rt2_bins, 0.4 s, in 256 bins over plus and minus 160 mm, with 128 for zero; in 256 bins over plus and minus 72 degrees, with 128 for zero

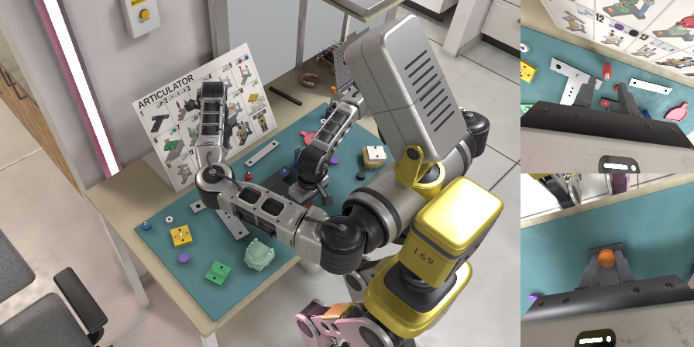R 294 36 36, 0 0 -100, 0 100 0, 29. L 566 126 133, 0 0 -100, 10 -99 0, 40. Base. Camera -203 657 1138, 48 -43 -77, -67 -74 -1

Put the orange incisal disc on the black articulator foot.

0 128 128 132 128 128 128 165 128 128 106 128 128 129 163 128 128 128
